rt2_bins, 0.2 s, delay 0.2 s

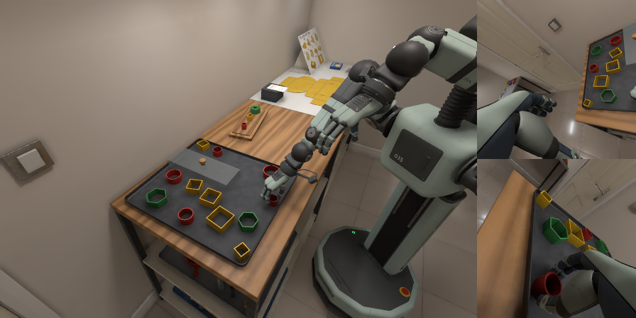R 570 -122 879, 1 0 -100, 100 3 1, 29, tips 13 19 105, 20 61 106, 5 60 105, -8 34 53. L 519 41 1224, 0 0 -100, -100 0 0, 81, tips 13 10 103, 18 -89 104, 3 -89 105, -11 -90 102. Base. Camera 895 395 1547, -27 -73 -63, -94 35 0

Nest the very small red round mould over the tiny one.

0 128 126 150 128 128 126 209 128 128 128 128 128 128 128 128 128 128 128 128 128 128 128 128 128 128 0 128 128 128 128 128 128 128 128 128 128 128 128 128 128 128
